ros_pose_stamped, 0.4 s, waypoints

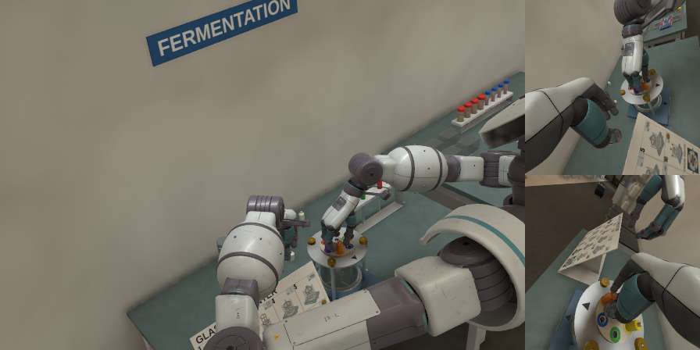R 575 51 231, 2 0 -100, 17 98 1, 15, tips 22 33 153, 23 83 154, 9 54 90. L 580 243 332, 0 1 -100, -67 74 1, 30, tips 22 -33 153, 34 -84 155, 9 -83 154. Base. Camera -386 929 1378, 70 -46 -55, -61 -78 -12
right_pose: {position: {x: 0.5746, y: 0.0515, z: 0.2315}, orientation: {x: 0.087, y: 0.996, z: 0.002, w: 0.008}}
right_gripper: {position: 0.0153}
right_thumb: {thumb_x: 0.0218, thumb_y: 0.0332, thumb_z: 0.1531}
right_index: {index_x: 0.0228, index_y: 0.0833, index_z: 0.1544}
right_middle: {middle_x: 0.0089, middle_y: 0.0545, middle_z: 0.0900}
left_pose: {position: {x: 0.5802, y: 0.2432, z: 0.3319}, orientation: {x: -0.361, y: 0.932, z: 0.004, w: 0.002}}
left_gripper: {position: 0.0304}
left_thumb: {thumb_x: 0.0215, thumb_y: -0.0327, thumb_z: 0.1533}
left_index: {index_x: 0.0341, index_y: -0.0835, index_z: 0.1546}
left_middle: {middle_x: 0.0094, middle_y: -0.0835, middle_z: 0.1541}
base: {forward: 0.0000, left: 0.0000, turn_left: 0.000}

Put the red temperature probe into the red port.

right_pose: {position: {x: 0.5754, y: 0.0500, z: 0.2603}, orientation: {x: 0.087, y: 0.996, z: 0.002, w: 0.008}}
right_gripper: {position: 0.0180}
right_thumb: {thumb_x: 0.0218, thumb_y: 0.0312, thumb_z: 0.1531}
right_index: {index_x: 0.0228, index_y: 0.0853, index_z: 0.1544}
right_middle: {middle_x: 0.0088, middle_y: 0.0543, middle_z: 0.0920}
left_gripper: {position: 0.0306}
left_thumb: {thumb_x: 0.0213, thumb_y: -0.0325, thumb_z: 0.1533}
left_index: {index_x: 0.0333, index_y: -0.0840, index_z: 0.1551}
left_middle: {middle_x: 0.0088, middle_y: -0.0834, middle_z: 0.1538}
base: {forward: 0.0000, left: -0.0001, turn_left: 0.000}
